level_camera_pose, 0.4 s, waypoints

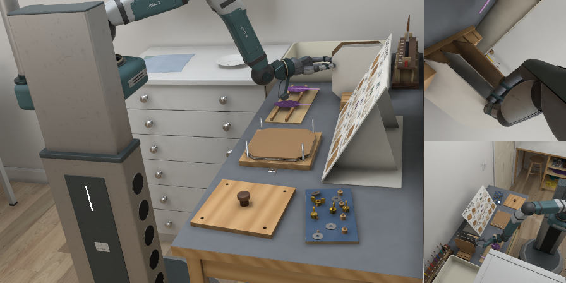R 330 577 1653, 94 -4 -34, 34 3 94, 0, tips 16 42 122, 21 52 124, 5 53 124. Base. Camera 711, -5 44 90, 99 12 0
R582644663594496466534503594000t500500500i500500500m500500500 B500500500

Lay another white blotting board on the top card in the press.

R578631664594496466534503594000t504531483i498480490m500492496
